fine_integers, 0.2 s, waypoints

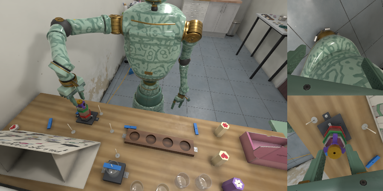R 542 -307 999, 0 0 -100, 97 -25 0, 40. L 39 289 473, 39 -18 -90, 61 -68 40, 110. Base. Camera 932 88 1522, -68 -10 -72, -18 98 3
54229,-30737,99949,24830,19239,-56,4023,3900,28892,47294,25830,10417,4269,11000,0,0,0

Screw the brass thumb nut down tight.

53783,-30667,101859,24813,19263,-22,4023,3892,28889,47296,25829,10416,4270,11000,-6,-17,-1
